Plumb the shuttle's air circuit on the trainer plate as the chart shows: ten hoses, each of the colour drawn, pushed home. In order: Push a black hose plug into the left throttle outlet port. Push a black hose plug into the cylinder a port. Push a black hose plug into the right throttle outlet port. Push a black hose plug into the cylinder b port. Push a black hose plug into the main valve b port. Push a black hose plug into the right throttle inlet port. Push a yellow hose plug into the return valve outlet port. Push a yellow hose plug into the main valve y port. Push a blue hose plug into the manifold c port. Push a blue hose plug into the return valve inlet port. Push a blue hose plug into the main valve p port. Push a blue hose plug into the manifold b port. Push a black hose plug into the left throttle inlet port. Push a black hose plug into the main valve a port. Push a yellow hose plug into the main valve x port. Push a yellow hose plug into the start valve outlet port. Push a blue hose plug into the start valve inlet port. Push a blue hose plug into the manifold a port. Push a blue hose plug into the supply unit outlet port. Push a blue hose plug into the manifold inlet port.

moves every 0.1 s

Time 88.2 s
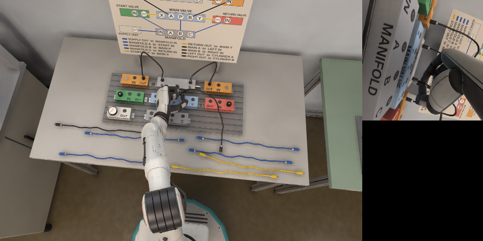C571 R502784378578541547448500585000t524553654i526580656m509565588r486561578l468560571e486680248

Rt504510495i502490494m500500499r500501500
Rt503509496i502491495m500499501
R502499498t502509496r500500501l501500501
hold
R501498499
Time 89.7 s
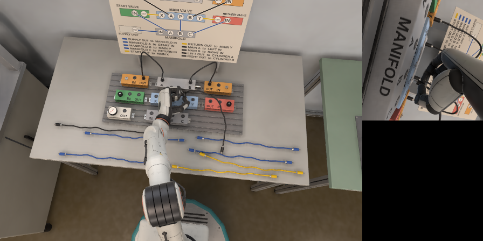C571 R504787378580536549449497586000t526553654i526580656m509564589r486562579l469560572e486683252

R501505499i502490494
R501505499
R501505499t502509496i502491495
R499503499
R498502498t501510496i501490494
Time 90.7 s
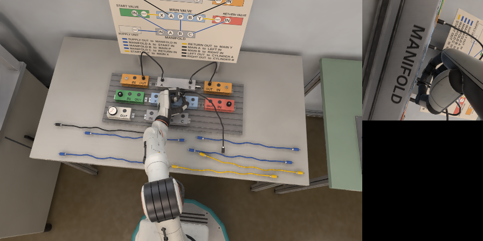C571 R503791378580535549449497586000t524553654i529580656m509564589r486562579l469560572e485685255

R501511495
R501511496
R501512497t505521488i505480487
hold
R501508497
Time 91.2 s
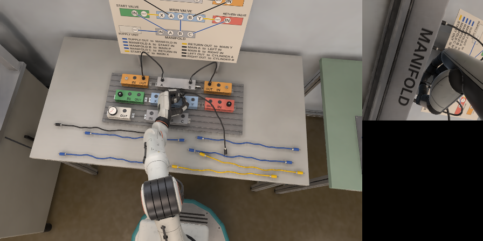C571 R503793378580535549449496586000t522553654i526580656m509564589r486562579l469560572e485686256

hold
hold
hold
R501505498
R501501498500500500500
R501499499
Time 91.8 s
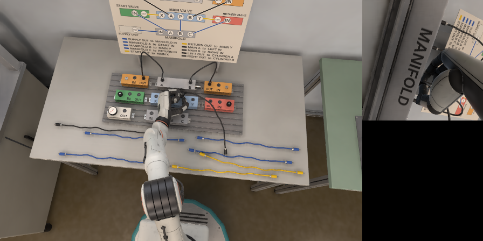C571 R503793378580535549449497586000t522554654i526580656m509564589r486562579l469560572e485686256

R500497499
R500496499
hold
hold
hold
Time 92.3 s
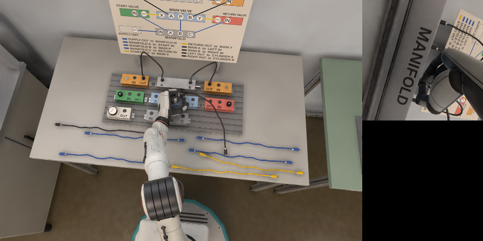C571 R503792378580535549449497586000t524553654i526580656m509564589r486562579l469560572e485685255

hold
Rt502511494i502489494
Rt499500500i500499500
R500498499t500499500i500501500
Rt500498500i500502500
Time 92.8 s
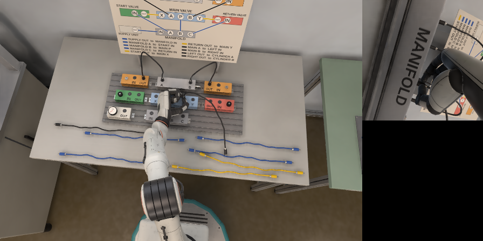C571 R503792378580535549449496586000t524552654i526581656m509564589r486562579l469560572e485685255

Rt500498500i500503500
Rt500497500i500503500
Rt500495500i499505500m500498506r500498505l501498504
Rm500497510l500499505
Rm500497511r500497509l501497508
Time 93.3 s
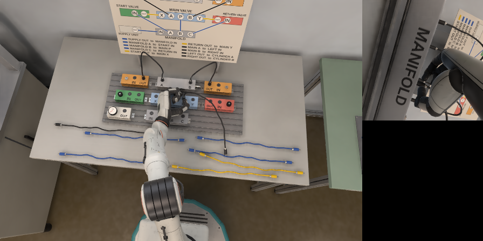C571 R503792378580535549449497586006t524547654i525587656m509561597r486560584l469558576e485685255

Rm499500509r500500506l500499504
R496496496m500500503r500501505
R488491490t501500500m500500503r500500503l501498504
R483487483499498500500m500501503
R482486478496495499500m500501503r500499502l501499504
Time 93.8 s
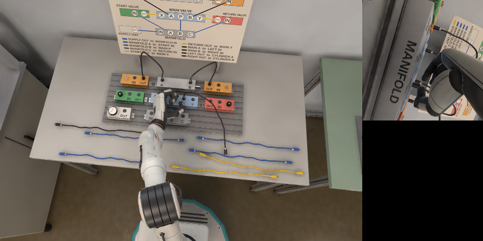C571 R497788373579536551447498584007t524546654i525588657m509561604r486559591l470555583e484683251

R489486472491491499500r500499502
R498489467487486499500
R505491462483484499500r500499502
R509493461481484500500
R512494462481485500500
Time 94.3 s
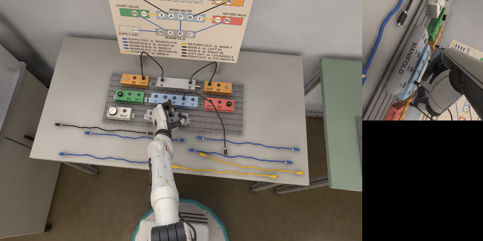C571 R496784355565549559426520564007t525546654i525588657m509562605r486557594l470555584e492671227

R515495463481486499500
R518496466480488500500
R521497469480490500500
R526499472480491501500
R530501474479493502500
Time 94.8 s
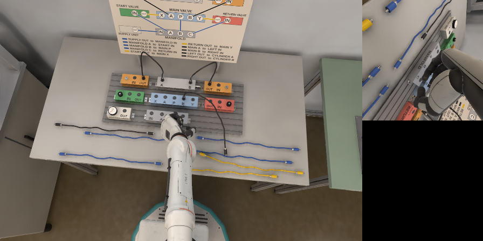C571 R505783337552568552415538535007t525546654i525588657m509562605r486557594l470556584e496668210

R532500477478494504500
R534501479477494505500
R538502482478495507500
R541504485479495509500
R545505487480495512500
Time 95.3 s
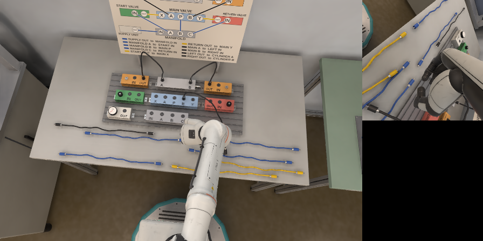C571 R523786326535589528406534509007t525546654i525588657m509562605r486557594l470556584e501669220

R548506489481495515500
R550508491485494517500
R549509493489494517500
R543509494493495515500
R535507496496496512500
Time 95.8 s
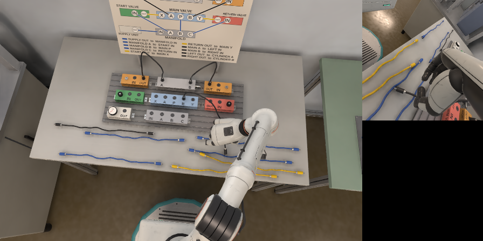C571 R544789321506599512400507494007t525546654i525588657m509562605r486557594l470556584e521680242

R523505497498497507500
R510503498
R502501499
hold
hold
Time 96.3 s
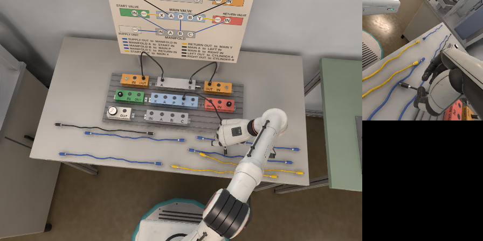C571 R549791320499599510400500491007t525546654i525588657m509562605r486557594l470556584e526685246

hold
hold
R499499499
hold
R499499499
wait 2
R500507494499500500500
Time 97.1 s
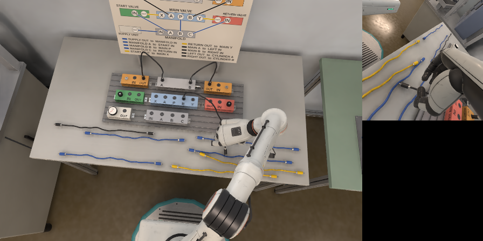C571 R549791320500600510400500491007t525546654i525588657m509562605r486557594l470556584e526684246

R501515489498499500500
R501519487498498500500
R501520487498498500500
R500518490498499499500
R500513496
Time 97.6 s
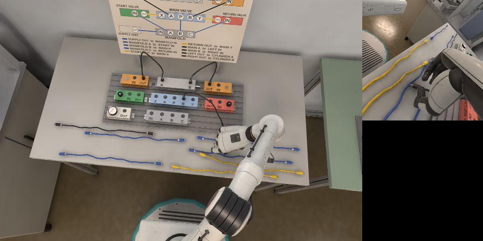C571 R549801314500600506401500489007t525546654i525588657m509562605r486557594l470556584e528686247

R499510500499499500500
R499510502
R499509503
R499507503
R500504502
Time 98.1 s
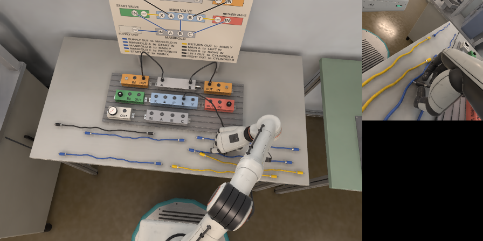C571 R549807315499600505401500488007t525546654i525588657m509562605r486557594l470556584e530689250

hold
hold
Rt500503500i501497500
Rt500505500i501495500
R499499499
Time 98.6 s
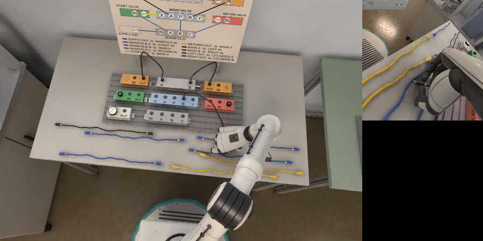C571 R549807316499600505401500488002t525549654i526584657m509562605r486557594l470556584e530689251

Rt500503500i500495500
Rt500498500i500498500
Rt501506497i501492496m500500499r500500498l501500499
Rt502515492i503485491m500500495r500500496l501501496
Rt503522488i504480487r500500496
